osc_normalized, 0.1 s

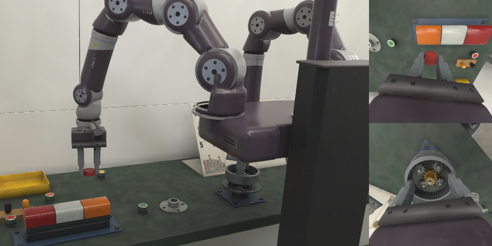R 330 -99 108, 0 0 -100, -72 69 0, 85. L 340 439 172, -1 -1 -100, 19 98 -1, 33. Base. Camera -812 741 638, 86 -45 -26, -45 -89 6

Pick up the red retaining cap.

[0.000, 0.000, 0.000, 0.000, 0.000, 0.000, -1.00, 0.000, 0.000, 0.000, 0.000, 0.000, 0.000, 0.52, 0.000, 0.000, 0.000]
